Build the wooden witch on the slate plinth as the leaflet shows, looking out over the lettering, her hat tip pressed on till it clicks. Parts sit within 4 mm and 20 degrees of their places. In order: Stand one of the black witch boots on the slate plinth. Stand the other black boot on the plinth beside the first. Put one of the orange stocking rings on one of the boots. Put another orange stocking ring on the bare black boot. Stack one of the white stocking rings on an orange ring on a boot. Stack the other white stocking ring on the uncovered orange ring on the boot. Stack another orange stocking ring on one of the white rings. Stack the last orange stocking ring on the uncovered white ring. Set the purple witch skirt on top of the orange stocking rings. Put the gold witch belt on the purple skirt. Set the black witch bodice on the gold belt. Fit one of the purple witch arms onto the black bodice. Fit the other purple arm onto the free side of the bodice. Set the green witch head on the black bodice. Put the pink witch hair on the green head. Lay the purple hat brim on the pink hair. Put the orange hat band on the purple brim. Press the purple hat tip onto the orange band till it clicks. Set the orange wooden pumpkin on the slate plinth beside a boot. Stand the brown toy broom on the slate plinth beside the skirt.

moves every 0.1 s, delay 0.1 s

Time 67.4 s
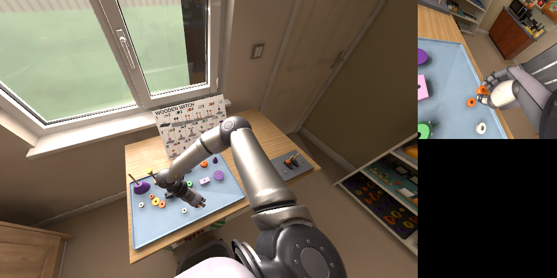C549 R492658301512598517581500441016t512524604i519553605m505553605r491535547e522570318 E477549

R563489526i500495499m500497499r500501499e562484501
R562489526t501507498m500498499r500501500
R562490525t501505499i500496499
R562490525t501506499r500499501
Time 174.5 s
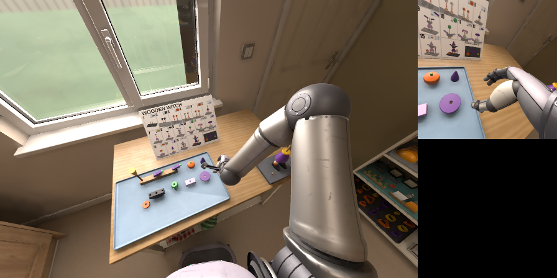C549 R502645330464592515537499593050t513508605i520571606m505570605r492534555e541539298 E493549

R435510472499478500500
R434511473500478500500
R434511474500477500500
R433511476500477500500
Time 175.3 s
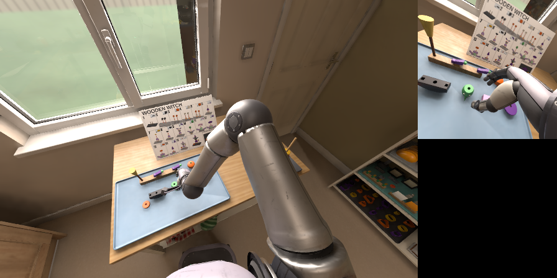C549 R458653315463593495486500599050t513508605i520571606m505570605r492534555e514549299 E493549

R433515486500479500500e480534504
R441517488500481500500e487539506
R453519491500484500500e491540506
R469520494e497537506
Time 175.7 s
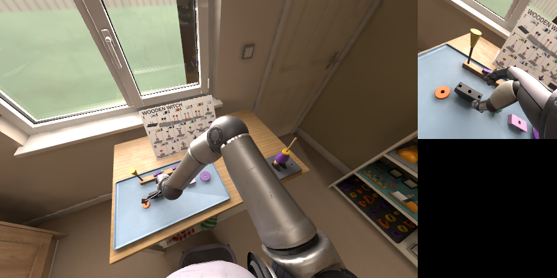C549 R437659310466593486464500593050t513508605i520571606m505570605r492534555e508561301 E493549

R484519497500495500500e500531505
R494514498e501519503
hold
hold
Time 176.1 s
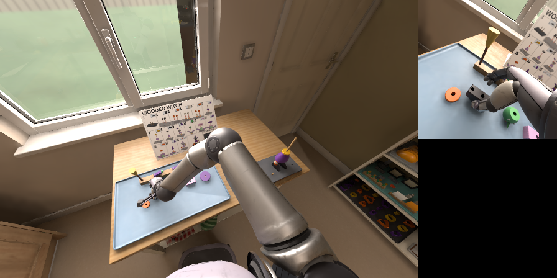C549 R433665309466593485460501592050t513508605i520571606m505570605r492534555e507569302 E493549

hold
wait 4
R504507503501500501500t500504500i500497500m500496500
R508514505i500496500m500495500
R508519505t500504500i500496500m500495500
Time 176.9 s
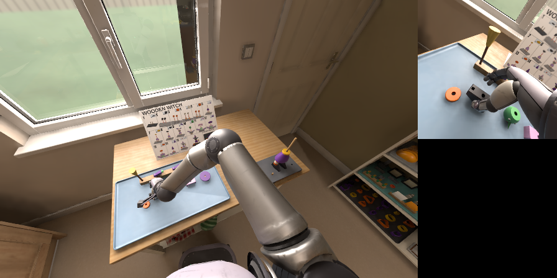C549 R434666310466593485460500592047t513510605i520570606m505568605r492534555e509571303 E493549

R505518502t499503500i500496500
R501512500t500504500i500498500
Rt500502500i500498500
hold
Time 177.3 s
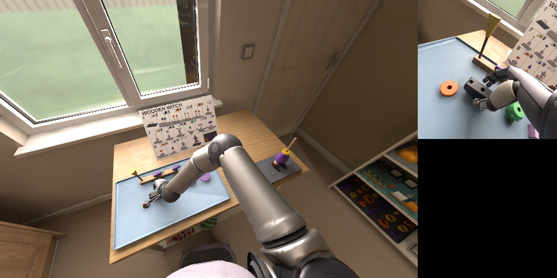C549 R435671311465593485460499592039t513514605i520566606m505565605r492534555e509575303 E493549

R500500499500501500500
hold
hold
hold
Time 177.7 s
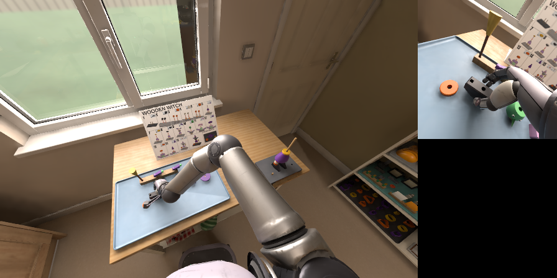C549 R435672311465593486461499592038t513514605i520565606m505565605r492534555e509576303 E493549

Rt500505500i500494500m500495500
hold
Rt500505500i500494500m500495500
Rt500505500i500494500m500495500
Rt500505500i500494500m500495500
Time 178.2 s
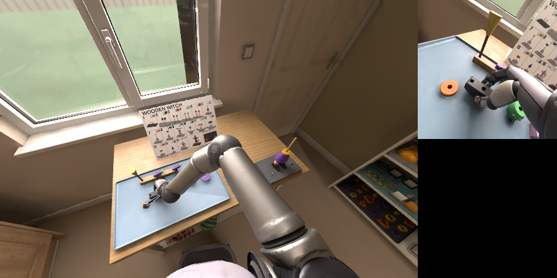C549 R435672311465593486461500592027t513519605i520558606m505559605r492534555e509576303 E493549

Rt500505500i500493500m500495500
Rt500500499i500498500m500495500
Rt500504499i500497499m500499499
Rt501511497i499495498m500497498r500500499
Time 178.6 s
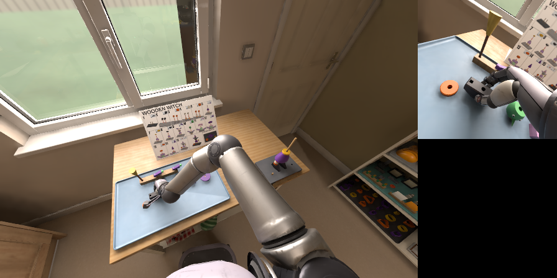C549 R435672311465593486461499592022t513520605i520554606m505554606r492534555e509575303 E493549

Rt501517496i499493498m500496498r500500497
R500493500i499492498m500494498
R500482500
R507470502i499491497r500500498
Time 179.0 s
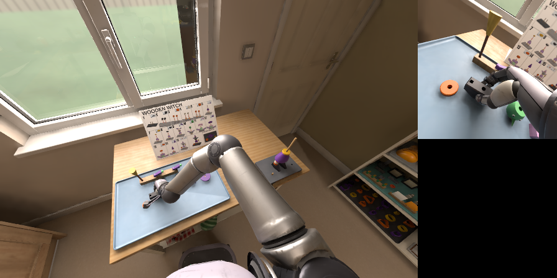C549 R435671311465593486461500592020t512523604i520554606m505555605r492534553e509574303 E493549

R520461505t502515496r500500498
R536459509r500500498
R550463513
R558468516r500500498
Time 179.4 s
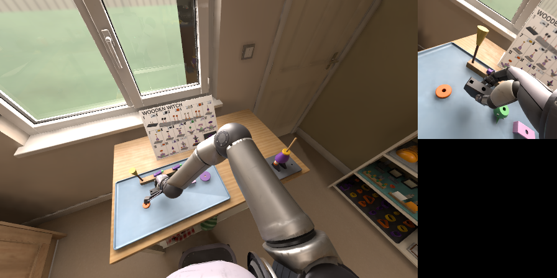C549 R443659313465593486461499592019t512523605i521554606m506555605r492534550e519561305 E493549

R561471517e562471502
R562472517
R562474517t503515496r500501499
R562474517
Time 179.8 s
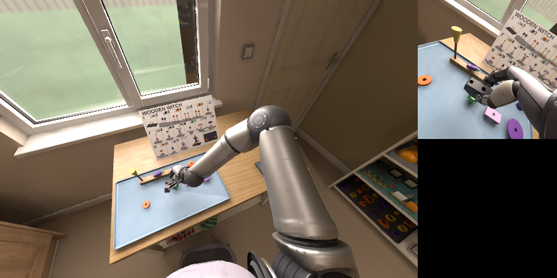C549 R463649319465593486461499592019t512523605i521554606m506555605r492534549e540551304 E493549

R562475518
R562475518r500501499
R562476518
R562476517
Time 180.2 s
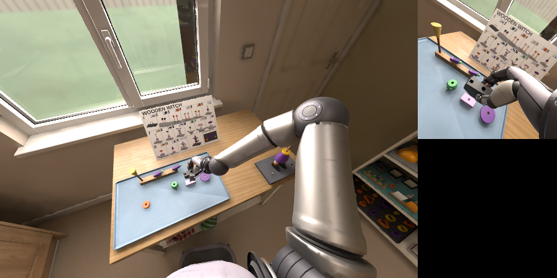C549 R484641325465593486461499592019t513522605i521554606m506555605r492535548e559544297 E493549

R563476517
R563476517
R563477517
R563477516
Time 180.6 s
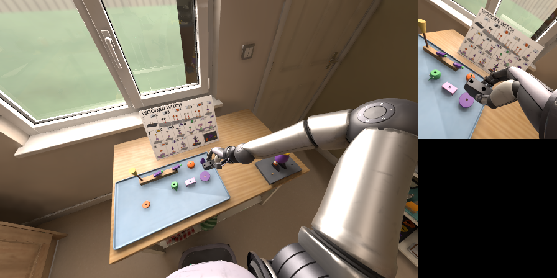C549 R506633332465593486461499592019t513522605i521554606m506555605r492536547e574539285 E493549

R563477516
R563477516
R563477516
R563478517
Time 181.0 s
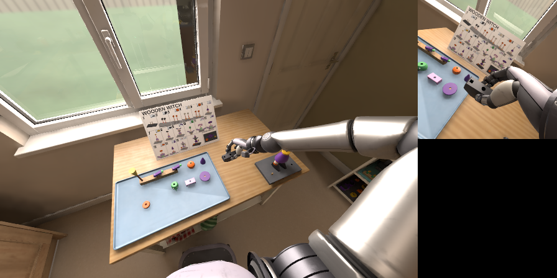C549 R527625337465593486461499592019t513522605i521554606m506555605r492536547e583537274 E493549

R564478517
R564478518e511503485
R564478518
R563478518
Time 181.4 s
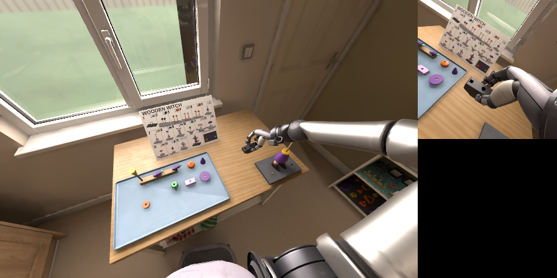C549 R549618343465593486461499592019t513522605i521554606m506555605r492536547e588538268 E493549

R563479518
R564479518
R564480517
R564481517
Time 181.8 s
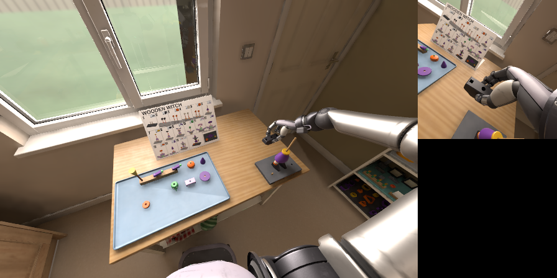C549 R571611350465593486461499592019t513522605i521554606m506555605r492536547e590542268 E493549

R563482517
R559485517
R553489515
R540498511
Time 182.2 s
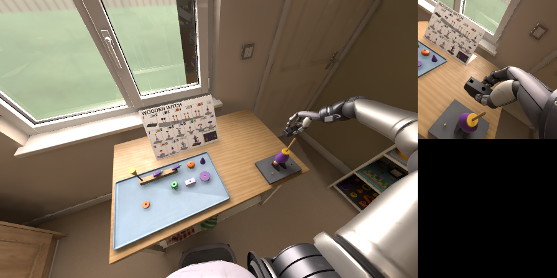C549 R592605355465593485460500592019t513522605i521554606m506555605r492536547e589551277 E493549

R525506506
R512510503
hold
hold
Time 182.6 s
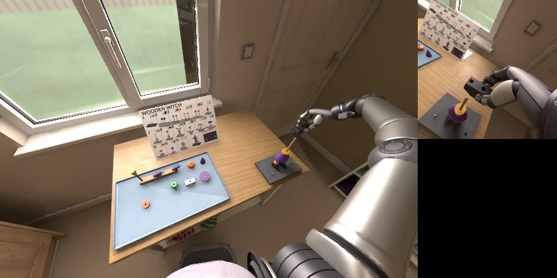C549 R601607358465593485460500592019t513522605i521554606m506555605r492536547e588558282 E493549

R499500499
hold
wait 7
R498498498
hold
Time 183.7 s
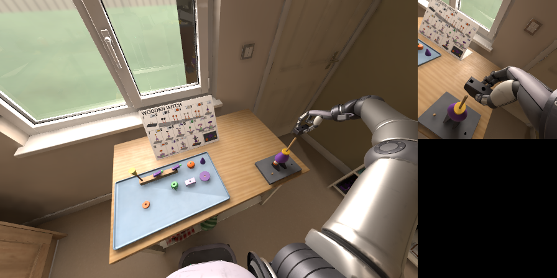C549 R601608358465593486461499592019t513522605i521554606m506555605r492536547e588558282 E493549

hold
hold
R493500493499502500500
R489502487498503500500
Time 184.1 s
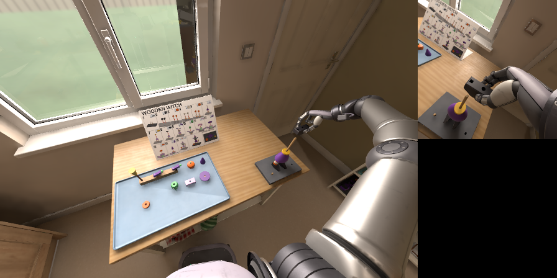C549 R601608358465593486461500592019t513522605i521554606m506555605r492536547e588557281 E493549

R487503485499504500500
R489505487499503500500
R492506492
R496509496
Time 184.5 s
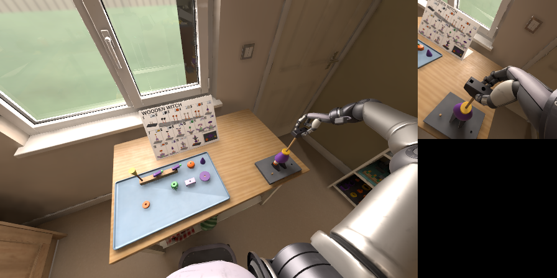C549 R597609354465592486464501593019t513522605i521554606m506555605r492536547e591552275 E493549

R498513498
R499518499
R499527499
R499536499t503515495i498491497
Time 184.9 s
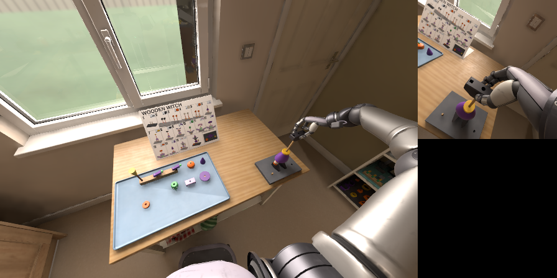C549 R597614353465592485465501593019t513522605i521554606m506555605r492536547e592554275 E493549

R499542499
R499543499
R499538499
R499531499
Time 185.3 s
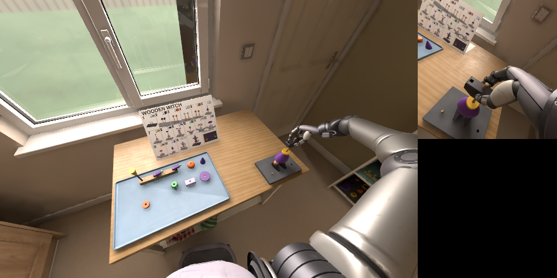C549 R597628353464592485464501593019t514523604i520554606m506554605r492536547e592561277 E493549

R499522499
R499514499
R499507499
hold
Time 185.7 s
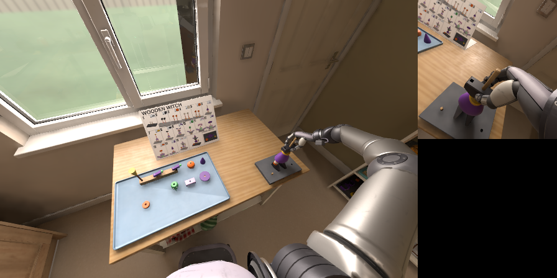C549 R597636353465592485464501593019t514523604i520554606m506554605r492536547e592565279 E493549

R499500499
hold
hold
Rt500508499i499495499m500497499
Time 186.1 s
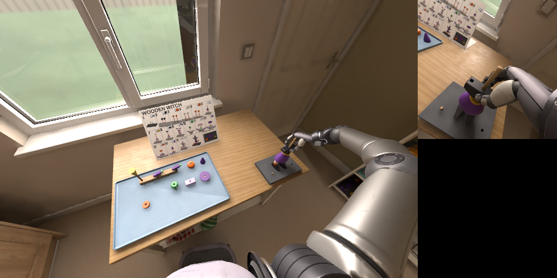C549 R597636353465592485465501594019t514523604i520554606m506554605r492536547e592565279 E493549

R500498500t499500500i500499500m500499500
Rt500499500i500502500m500502500
R501497500t500498500i500503500m500503500
R503495501t501497500i500504500m500504500
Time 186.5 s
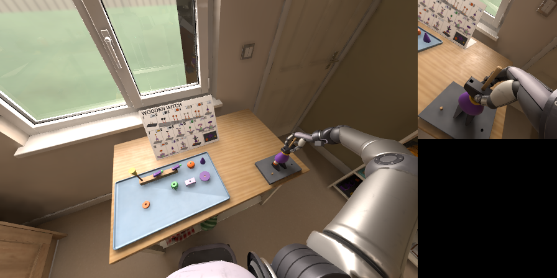C549 R597636353465592485465501594023t514520605i520556606m506556605r492536547e592565279 E493549

R507490502t500494500i500508500m500507500r500499502
R515480506t499495500r500499504
R522468508t499497500r500499505
R519453508t499499500r500499505
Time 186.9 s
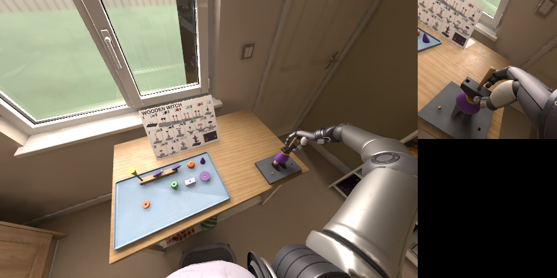C549 R601632355465592485465501593035t514515605i520563606m506563605r492535550e590566282 E493549

R510441505r500499504
R491439501500500499500
R474446497501500498500i500499500
R454468495r500500501
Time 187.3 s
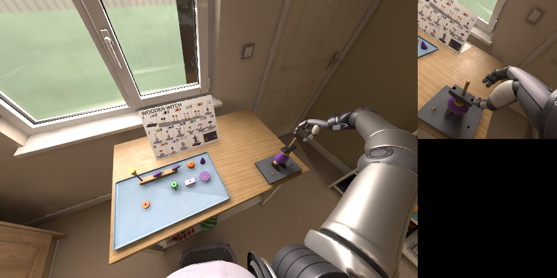C549 R603614356465592485465501594037t513515605i520564606m506563605r492534555e590557279 E493549

R440490493501499498500
R432507493501499498500
R429514494502499497500
R428517494
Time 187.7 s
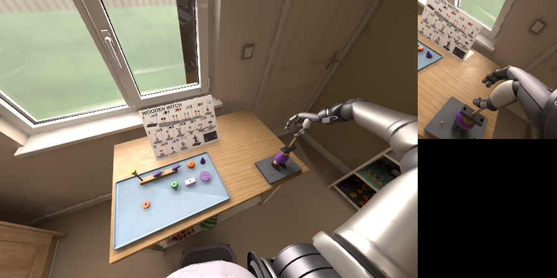C549 R584611355468594486464501593036t513515605i520563606m506563605r492534555e590546272 E493549

R428518493501499498500
R428519493501499498500
R429519493501499498500
R429520494502499498500
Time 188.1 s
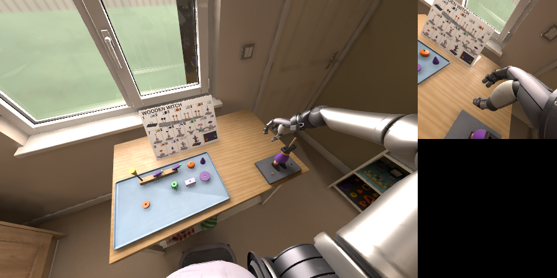C549 R560617353470595488463501593036t513515605i520563606m506563605r492534555e586540274 E493549

R429520494502499498500
R429521494502499497500
R430521493
R430522493501499498500
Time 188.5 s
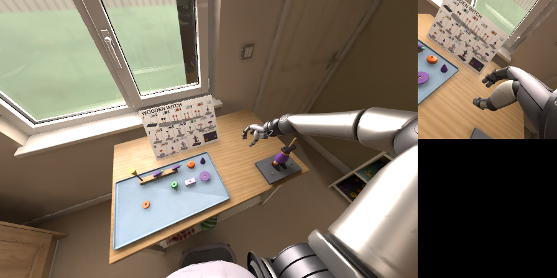C549 R537624352474596489462500593036t513515605i520563606m506563605r492534555e576537281 E493549

R430522494501499498500
R430522494502499498500
R430522494502499498500
R430522493502499498500
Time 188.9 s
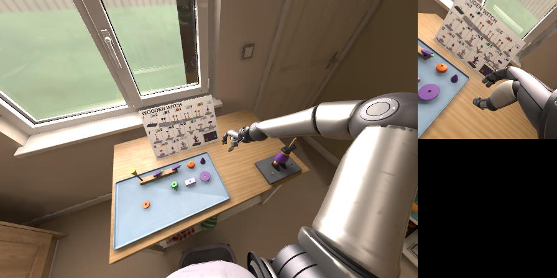C549 R514632350476597490461500592036t513515605i520563606m506563605r492534555e562537291 E493549

R430523493501500498500
R430524493501500498500
R430524493502499498500
R430524494502499498500
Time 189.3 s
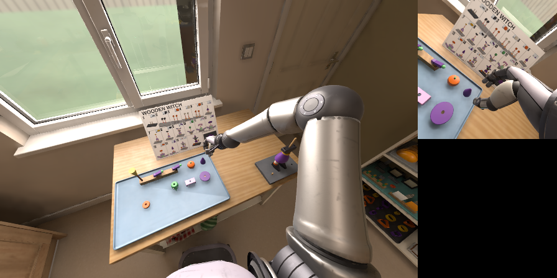C549 R491640348479597491461500592036t513515605i520563606m506563605r492534555e541540299 E493549

R431525494502499498500
R432526494502499498500
R434526494502499498500
R442527494
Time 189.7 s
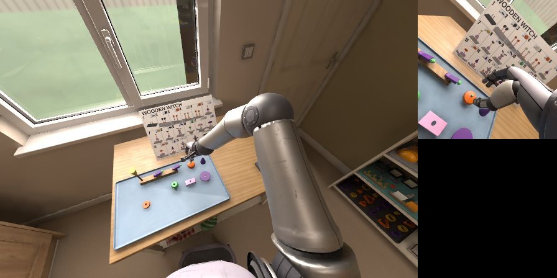C549 R468649347482598493460499592036t513515605i520563606m506563605r492534555e517548300 E493549

R453527494501500498500
R469526496501500499500
R483522497
R493514499
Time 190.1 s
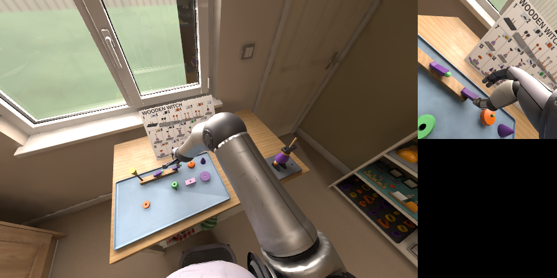C549 R454658346484598494459499591036t513515605i520563606m506563605r492534555e504557297 E493549

Re501508503
hold
R500500499
hold
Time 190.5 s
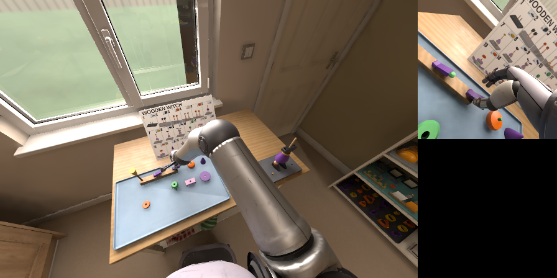C549 R453661346483598494460499591036t513515605i520563606m506563605r492534555e504558298 E493549

hold
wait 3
R502500500
hold
hold
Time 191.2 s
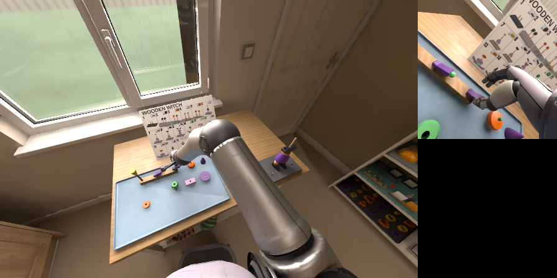C549 R453661346483598494460499591036t513515605i520563606m506563605r492534555e505559298 E493549

hold
hold
R502508498500501499500t500502500i500498500m500499500
R504516498499501499500t500507499i499495499m500497499r500500499
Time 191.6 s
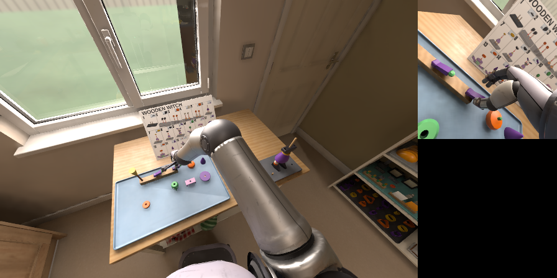C549 R453661346484598494460499592036t513515605i520563606m506563605r492534555e505559298 E493549

R503520498499501499500t500502500i500498500m500499500r500501500
R502518499t500507499i500496499m500497499r500500499
R501512499t499500500i500499500m500498500r500500501
Rt500504500i500497500r500499500
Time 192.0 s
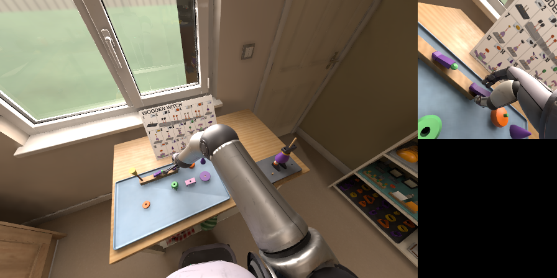C549 R454668345484599493460500592026t513521604i520558605m506560605r492534555e504564299 E493549

Rt500498500i500501500r500500501
R500500499
hold
hold
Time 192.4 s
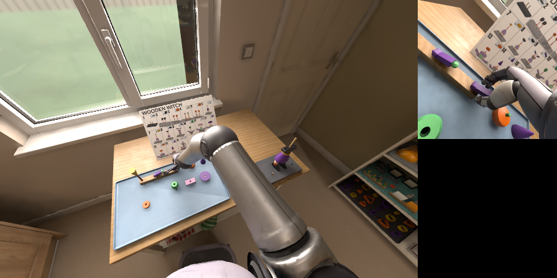C549 R454668345484599493461500592028t513519604i520559605m506560605r492534556e504565299 E493549

Rt500504500i500496500m500496500
hold
Ri500496500m500496500
Rt500503500i500496500m500496500
Rt500503500i500496500m500496500
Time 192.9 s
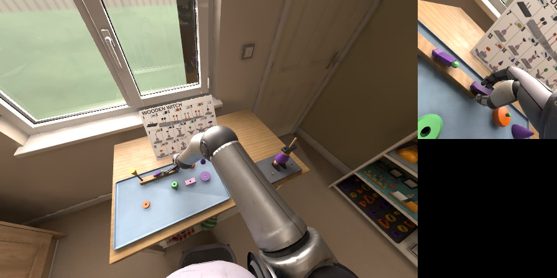C549 R454668345484599493461500592020t513523604i520555605m506555605r492534556e504565299 E493549

Rt500503500i500496500m500496500
Rt500503500i500496500m500496500
Rt500503500i500496500m500496500
Rt500503500i500495500m500496500
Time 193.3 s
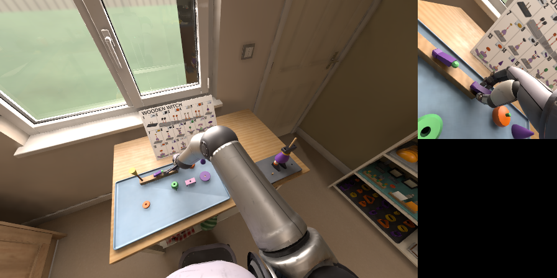C549 R454668345484599493461500592012t513526604i520551605m506550605r492534556e504565299 E493549

Rt500501500i500499500m499500500
Rt500505499i499498499m499499499r500500499
Rt500510497i499496498m499497498r500500497
R500494499t501511497i499495498m500495498
